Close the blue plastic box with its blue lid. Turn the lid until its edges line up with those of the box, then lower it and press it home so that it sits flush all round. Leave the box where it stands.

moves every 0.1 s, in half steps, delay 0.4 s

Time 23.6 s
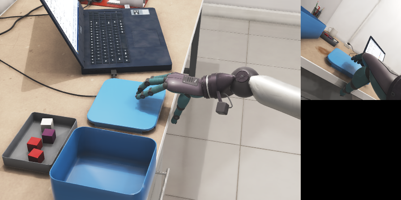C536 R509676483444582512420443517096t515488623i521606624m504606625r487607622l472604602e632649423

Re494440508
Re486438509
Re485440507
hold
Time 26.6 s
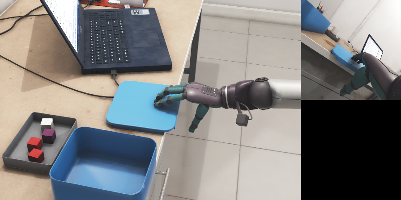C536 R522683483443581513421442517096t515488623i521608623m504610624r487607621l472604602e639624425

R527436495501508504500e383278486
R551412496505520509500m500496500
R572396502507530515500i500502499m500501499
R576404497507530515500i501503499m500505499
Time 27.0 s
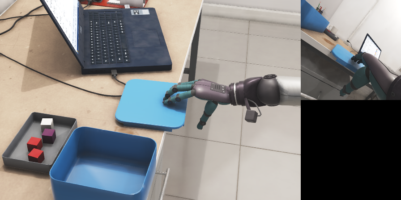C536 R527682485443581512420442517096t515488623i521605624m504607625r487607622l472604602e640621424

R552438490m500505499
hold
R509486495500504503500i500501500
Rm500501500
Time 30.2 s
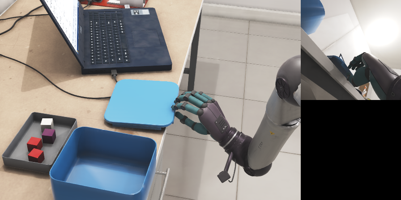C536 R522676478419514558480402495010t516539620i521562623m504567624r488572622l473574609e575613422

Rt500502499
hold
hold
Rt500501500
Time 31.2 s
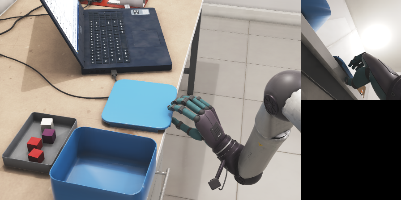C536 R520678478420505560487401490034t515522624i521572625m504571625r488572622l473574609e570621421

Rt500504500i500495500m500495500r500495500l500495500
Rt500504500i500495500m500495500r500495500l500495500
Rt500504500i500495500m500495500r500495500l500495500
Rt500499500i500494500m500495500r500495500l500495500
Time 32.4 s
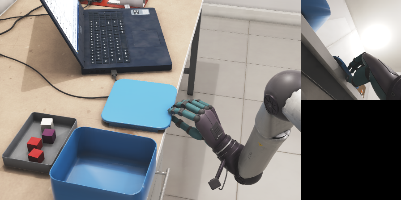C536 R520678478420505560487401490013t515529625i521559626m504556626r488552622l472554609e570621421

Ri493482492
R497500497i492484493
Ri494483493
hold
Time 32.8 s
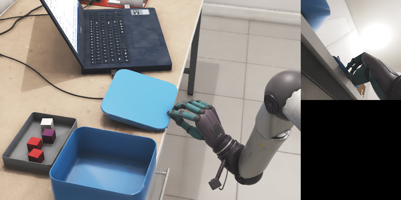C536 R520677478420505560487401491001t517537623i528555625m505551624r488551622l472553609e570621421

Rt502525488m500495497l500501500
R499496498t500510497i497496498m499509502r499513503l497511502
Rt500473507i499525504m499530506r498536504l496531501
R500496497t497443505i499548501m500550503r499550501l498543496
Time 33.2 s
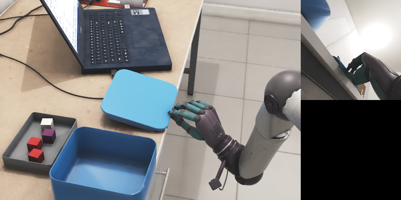C536 R520678478420505560487401491000t516538623i524555626m505552624r488550622l472552609e570621421

R502496499t498441501i499541501r501539498l503539491
R504492502496498493500t501463496i498530495r502520497e512480505
R504492505490494485500m500512498r501510497l503510495e518462506
R501488507484488474500t502497499m500506498e514442501
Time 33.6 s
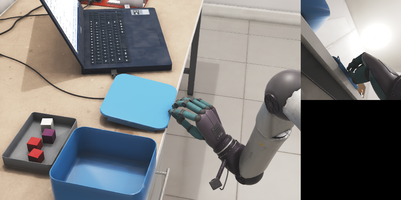C536 R520677478420505560487401490016t515536624i523565628m504569628r486573626l468572612e570620421

R498488510479486468500m500504499e505432493
R496486511476484462500l500501500e498422486
R496486511475484461500
R495488512475484461500
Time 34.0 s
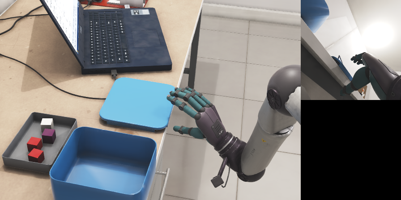C536 R520677478419510558482402493096t515487623i521604625m504604626r487604623l472603603e571618421

R493490514475484461500
R492492515474484459500
R490492516474484459500
R489492515474484459500
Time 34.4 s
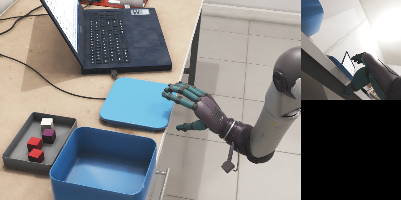C536 R519676480419533548464407503096t515487623i521606624m504606625r487607622l472605602e571607420

R487494516476484460500
R486496517476484460500
R484496516478486461500
R486496514479488466500
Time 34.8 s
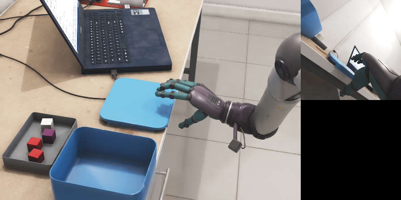C536 R518676482425556535444418511096t515487623i521606624m504606625r487607622l472604602e570598416

R489498512482490473500
R494498508489494481500
hold
hold
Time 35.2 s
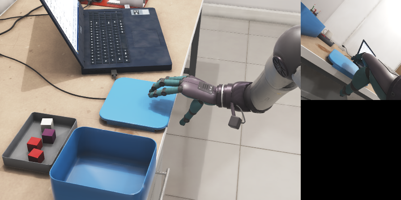C536 R516677484436574520427433516096t515487623i521606624m504606625r487607622l472604602e567593413

R502498499500500500500
hold
hold
hold
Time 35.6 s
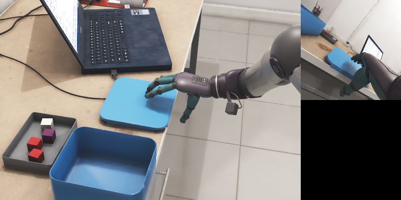C536 R515677485444582513420443517096t515487623i521606624m504606625r487607622l472604602e566593412

hold
hold
hold
hold
hold
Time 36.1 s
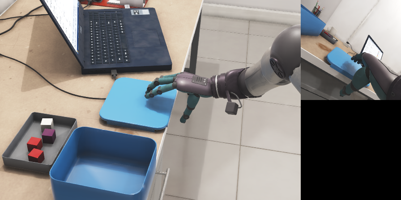C536 R515677485444582513420442517096t515487623i521606624m504606625r487607622l472604602e566593412

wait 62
R502510499
R502524499
R502536499
R504538499500498500500
R520526499500494500500
R538516499500488500500e513524515
R554510505499484498500
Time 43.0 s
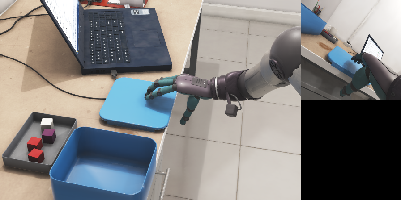C536 R515679485444582513420442517096t515487623i521606624m504606625r487607622l472604602e566594412

R560506512499482498500m500495501
R560506518499484498500i500496502m500494501
R554504520499486498500i500495502m500492501
R540500516500490497500i500494502m500492501
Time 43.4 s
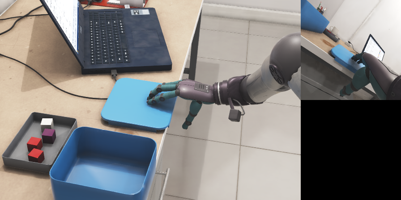C536 R518683485443581511420442514096t515487623i521609623m504610624r487607622l472604602e567598414

R525494508i500494502m500491501
R513480502i500494502m500491502
R509466498
R506468498i500497501
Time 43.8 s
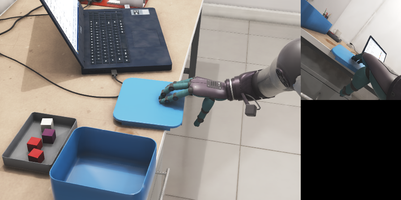C536 R526683488442581506419441507096t515487623i521608623m504610624r487608621l472604602e572602418

Ri500501499m500501500
R500488497i500505498m500504499
Ri500506498m500505499
Ri500507498
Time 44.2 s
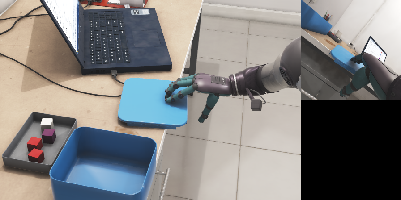C536 R528680489442582505419442506096t515487623i521600626m504602626r487607622l472604602e573602419

hold
hold
hold
hold
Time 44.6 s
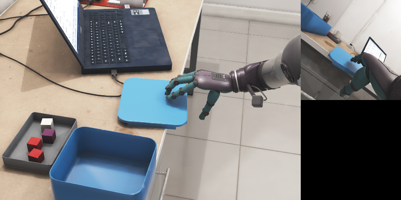C536 R528678489443582505418443506096t515487623i521601626m504605625r487607622l472604602e573600419

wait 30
R502498496504504507500t500513502i500494501m500492500r500493500l500495503
R502498490507508515500t500518502i500488501m500488500r500488500l500491505
R502500487511512522500t500516501i500486501m500488500r500489500l500491504
R503500485512512524500t500512500i500488500m500488500r500489500l501490504
R502502487513512525500t500511500i500489500m500488500r500488500l501492503e505504503
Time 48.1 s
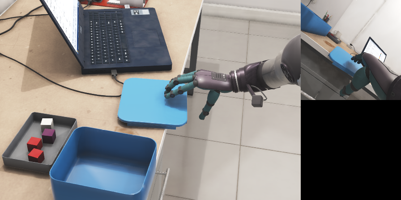C536 R528678489443582505418443506096t515487623i521606624m504606625r487607622l472604602e573600418

R501500486513512525500t500514500i500489500m500488500r500488500l500484502
R501502486513512525500t500506500i500489500m500488500r500488500l500486501
R501502486513514525500t500503500i500494500m500493500r500490500
R501502486512514524500t500502500i500495500m500495500r500495500
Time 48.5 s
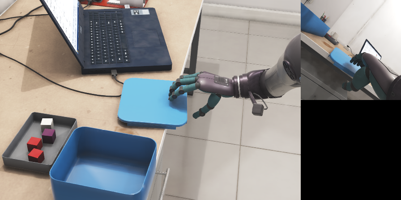C536 R528678488436576511424435507071t515506624i521591626m504592625r487594622l472594607e575599419

R501500486514512522500i500497500m500497500r500496500
R500500487514512522500t500499500i500499500m499500500
R500502487512512524500t500505499i500496499m500498499
R497502484514514530500t500501500i500499500m501500500
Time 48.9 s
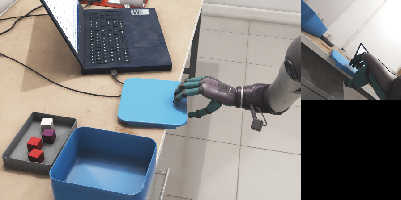C536 R528678486427565521434425506047t515516625i521578626m504578625r487579622l473577609e576600420

R497504481518518534500t500506499i500497500m500498500
R493502480521520537500t500509499i500495500m500497500
R493504480521520537500t500499500i500501500m500499500
R493504482520520536500
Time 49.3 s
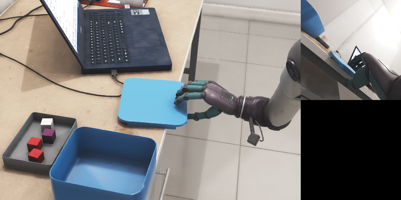C536 R527678485422554531445417505043t515518624i521575625m504576625r487575622l473577609e577602421

R494504484518518534500
R491502486516516531500i500501500
R490500488515514527500
R488500489512512524500e483546499
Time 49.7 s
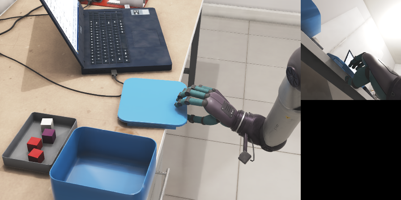C536 R526678482417535543461408500032t515525624i521571625m504573625r487575622l473577609e579608423

R489500491511510519500e476538494
R489500493507506515500e474528491
R490498495506504510500e482524494
Re489514496
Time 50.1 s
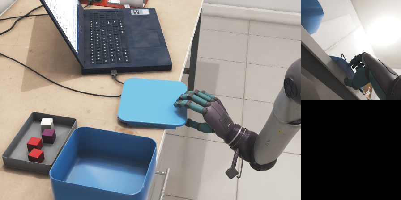C536 R524678481417516553477403495040t515519624i521574625m504574625r487575622l473577609e579616424

hold
hold
hold
hold
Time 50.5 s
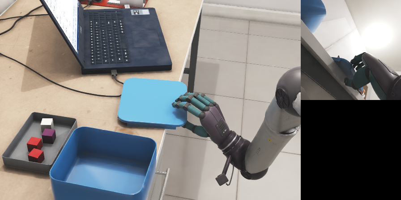C536 R523678480418506557486401491040t515519624i521574625m504574625r487575622l473577609e576621423

Rt500505500i500495500m500496500r500495500l500496500
hold
Ri500495500m500496500r500495500l500496500
Rt500504500i500495500m500496500r500494500l500495500
Ri500495500m500496500r500494500
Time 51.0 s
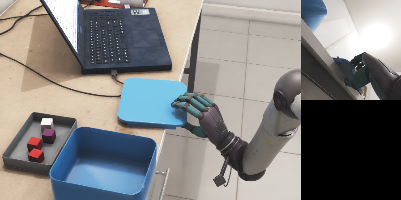C536 R522678480418505558487401490040t515519624i521574625m504574625r487575622l473577609e575621423

Rt500503500i500495500m500496500r500494500l500495500
Rt500504500i500495500m500496500r500494500l500495500
Rt500504500i500495500m500496500r500494500l500495500
Rt500504500i500495500m500496500r500494500l500494500
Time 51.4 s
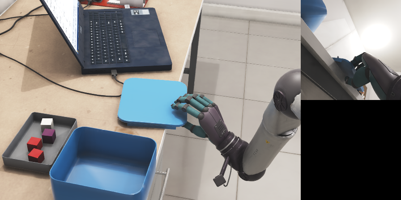C536 R522678480418505558487401490029t515524624i521568625m504569625r487568622l472572609e575621423

Rt500504500i500495500m500496500r500494500l500494500
Rt500504500i500494500m500496500r500494500l500494500
Rt499504500i500499500m500496500r500494500l500494500
Rt499504500m500496500l500494500
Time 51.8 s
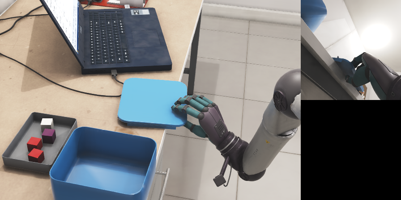C536 R522678480418505558487401490019t515529624i521562626m504564625r487561622l472566609e575621423

Rt500504500m500496500l500495500
Rt500505500m500496500r500499499
Rt500503500m500495500
Rt501507498i500494498m500499499
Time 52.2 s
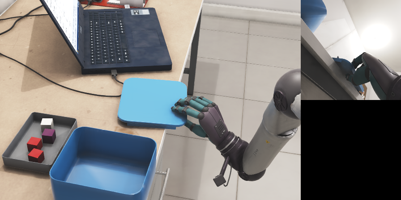C536 R522678480418505558487401490011t515533624i521559626m504559625r487553622l472558610e575621423

Rt502519492i500487495m500496497r501496498
Rt504530485i499482492m500492495r501495498
Rt504531484i499481492m500491495r501494498
Rt503530485
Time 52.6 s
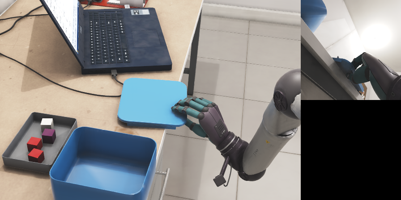C536 R522678480418505558487401490005t515538624i521558626m504556625r487553622l472553610e575621423

hold
Ri497481492
hold
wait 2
R502470499500500497500
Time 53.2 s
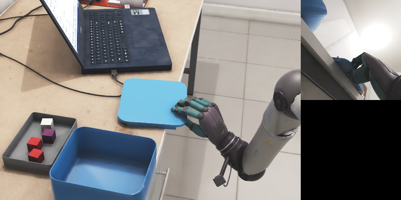C536 R522678480418504558487401489003t516539624i523558625m504556624r487552622l472553610e575622423

R502438499
R502402499503500495500
R500382497503500495500
R500370497505498493500t502528486i500479491r501497498
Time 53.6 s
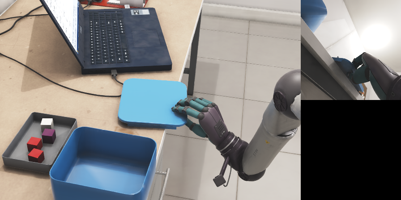C536 R522678480418504558487401489003t515539624i520558625m504556624r487552622l472553610e575622423

R499366493505496493500
R497370481505486493500
R494382468506476492500t499530485i492483492r501492496e501404460
R490412457508464494500
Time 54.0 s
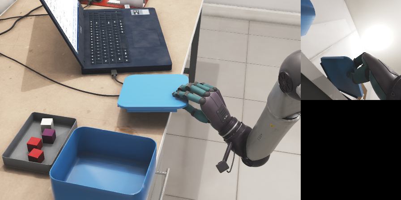C536 R522664480419506558485402488002t516540623i520559626m504555624r487551622l472553610e575610422

R486442446508456494500
R484470443506452495500
R484486440505450496500
R481494440505448496500e498510504
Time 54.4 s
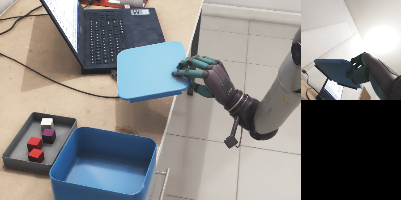C536 R521644477415508551482403484003t517537624i526555625m504555624r487554622l472553610e576592417

R478496440505448496500e506512510
R477496441507448496500e514512514
R474496441506448498500e516516516
R472496442507450499500i496481491m501493497e514518514
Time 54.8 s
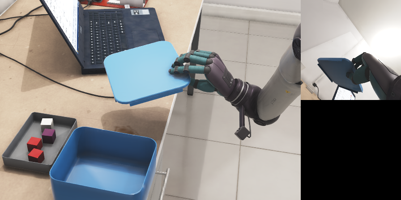C536 R518639468405509528484404477002t517538624i524557625m504555624r487552622l472553610e575587414

R467496442507450499500e507522512
R464496442507450499500e506524513
R463498440507448499500i491482491e506528513
R461496441507448499500e506534516
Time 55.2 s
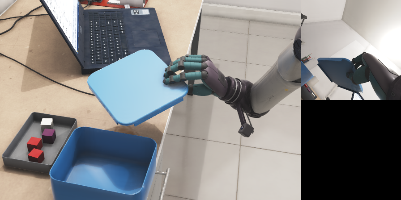C536 R513639458401511501489405470002t517538624i524557625m504555624r487552622l472553610e576589416

R460496440507448499500e503538516
R457496440507450499500i500483493e499542514
R453496438507450499500e496548514
R450496438508450501500i502483493r501498499e492556512
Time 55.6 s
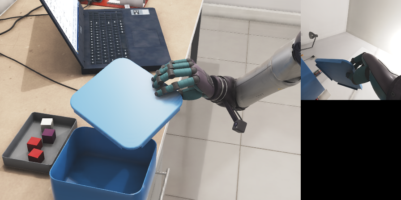C536 R508639447404512474498407464003t516537624i523556625m504554624r487552622l472553610e577593418

R451496439507452502500e486564512
R458496447507458502500i501481492e486562509
R467498457504468502500e485554504
R480498473503480500500e493538504
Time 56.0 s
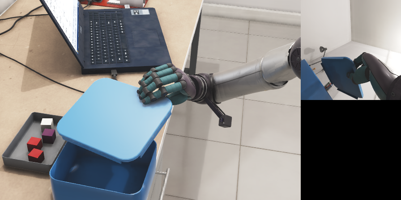C536 R501639437415514449508408462002t515539623i518558626m504554624r488550620l472553610e578599420

R490498485
Rt500529486r500499499
hold
hold
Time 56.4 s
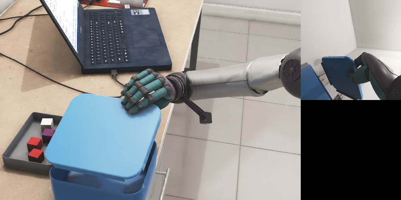C536 R494639428428515432517409462002t515539623i517558626m504554624r488550621l472553610e576608422

hold
R500514494505496506500e505530506
R499528493509494511500e505556512
R499540493507492512500e505572509
